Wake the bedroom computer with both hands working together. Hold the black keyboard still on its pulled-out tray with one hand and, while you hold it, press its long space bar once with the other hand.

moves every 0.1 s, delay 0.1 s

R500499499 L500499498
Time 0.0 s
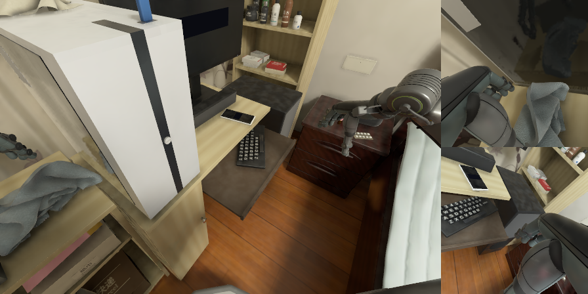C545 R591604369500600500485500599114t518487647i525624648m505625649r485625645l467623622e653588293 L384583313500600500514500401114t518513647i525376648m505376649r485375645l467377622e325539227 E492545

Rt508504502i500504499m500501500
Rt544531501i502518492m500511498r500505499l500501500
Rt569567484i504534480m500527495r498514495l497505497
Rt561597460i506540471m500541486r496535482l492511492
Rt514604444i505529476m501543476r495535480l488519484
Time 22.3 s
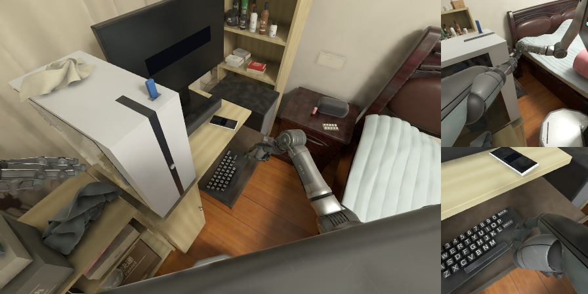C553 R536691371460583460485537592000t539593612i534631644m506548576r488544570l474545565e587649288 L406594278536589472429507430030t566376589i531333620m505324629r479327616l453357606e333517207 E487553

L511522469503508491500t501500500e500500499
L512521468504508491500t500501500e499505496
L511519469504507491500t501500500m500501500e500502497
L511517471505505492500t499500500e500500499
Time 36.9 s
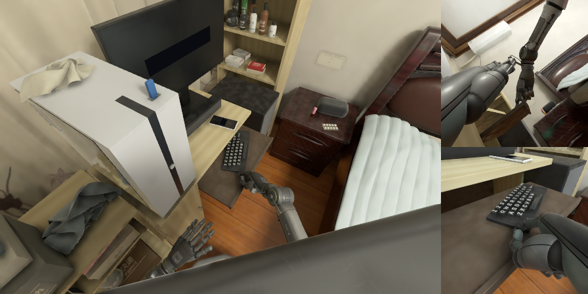C553 R526714356451587502505501600000t539593612i534630644m506548576r488544570l474545565e571657248 L482726301563541567462590480034t566376588i532329615m505321626r479328616l453356605e439657224 E487553

R513497519
Lm500496495
R501495498499499499500
R500491492
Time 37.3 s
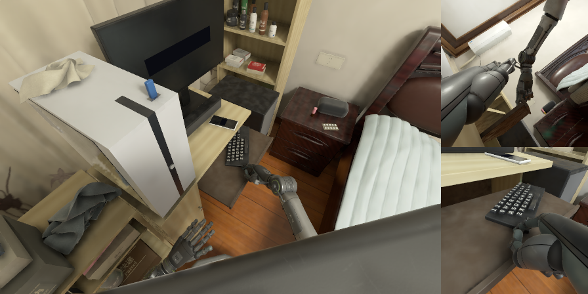C553 R531714362455589500502501600000t539593612i534631644m506548576r488544570l474545565e574657253 L482726300563541566462590480032t566376588i532329615m505323628r479328616l453356605e439657223 E487553

R502482488500498499500i501500500
R505472486502497500500i500499501
R510460482504497500500 Lm500501500
R515453476505496500500
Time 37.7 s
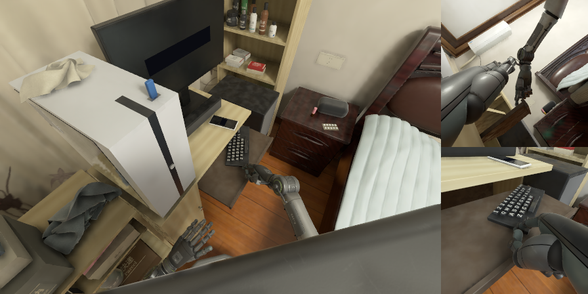C553 R532707358456590500500500600000t539593612i534632644m506548576r488544570l474545565e577656248 L482726301563541567462591480033t566376588i532329615m505321626r479328616l453356605e439657224 E487553

R519452470506496499500 Lm500496495
R520456467505496498500
R515470475504497499500
hold
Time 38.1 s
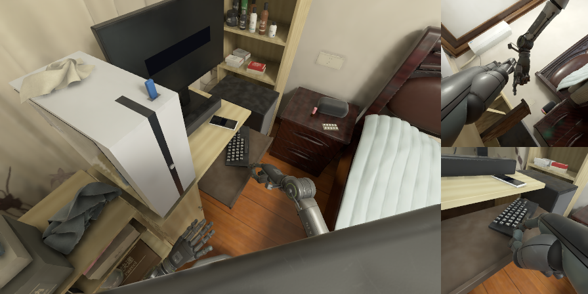C553 R538691349458590504496494600000t539593612i534631645m506548576r488544570l474545565e584654238 L482726301563541567462591480033t566376588i532329615m505322627r479328616l453356605e439657224 E487553

R502495496500499500500 Lm500496495
Lm500501500
Lm500496495
hold
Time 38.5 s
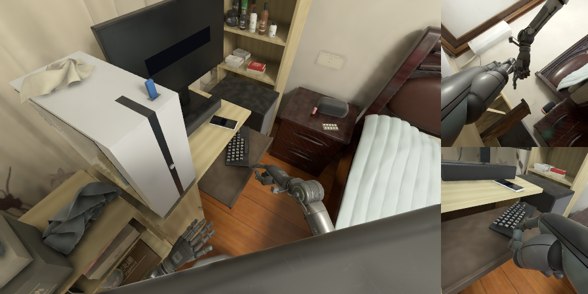C553 R540689347458591504495493600000t539593612i534631645m506548576r488544570l474545565e586654237 L482726301563541566462590480032t566376588i532329615m505323628r479328616l453356605e439657224 E487553

hold
Lm500496495
Lm500501500
hold
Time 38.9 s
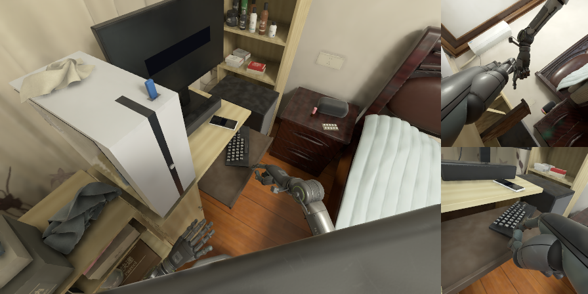C553 R540689347458590504495493600000t539593612i534631645m506548576r488544570l474545565e586654237 L482726301563541567462590480033t566376588i532329615m505321626r479328616l453356605e439657224 E487553

Lm500501500
Lm500494492
hold
hold
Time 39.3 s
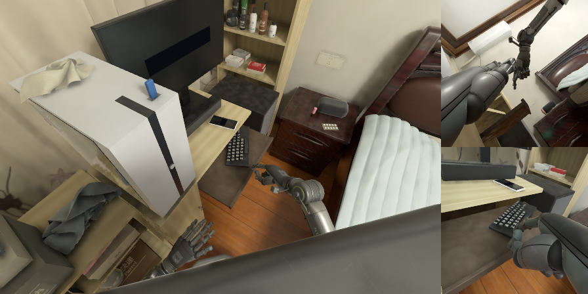C553 R540689347458590504495493600000t539593612i534631645m506548576r488544570l474545565e586654237 L482726301563541567462590480033t566376588i532329615m505322628r479328616l453356604e439657224 E487553

hold
hold
hold
Lm500501500
Lm500496495
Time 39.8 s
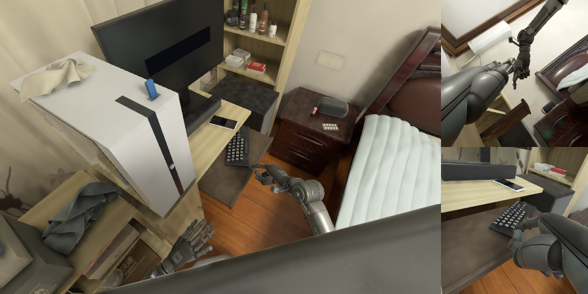C553 R540689347458590504495493600000t539593612i534631645m506548576r488544570l474545565e586654237 L482726301563541567462590480033t566376588i532329615m505321626r479328616l453356604e439657224 E487553

hold
hold
hold
Lm500501500
hold
Lm500496495l499498497
hold
hold
hold
hold
Lm500501500
hold
Lm500501500
Lm500493492
hold
hold
hold
Lm500501500
hold
hold
Lm500494493
hold
hold
Lm500496495
Lm500501500
hold
Lm500501500
Lm500494492
hold
hold
hold
hold
hold
Lm500501500
Lm500496495
hold
hold
hold
Lm500501500
hold
Lm500496495
hold
hold
hold
hold
Lm500501500
hold
Lm500501500
Lm500493492
hold
hold
hold
Lm500501500
hold
hold
Lm500494493
hold
hold
hold
Lm500501500
hold
hold
Lm500494492
hold
hold
hold
hold
hold
Lm500501500
Lm500496495
hold
hold
hold
Lm500501500
hold
Lm500501500
Lm500493492
hold
hold
hold
Lm500501500
Lm500501500
hold
Lm500495493
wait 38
Ll500498497
done
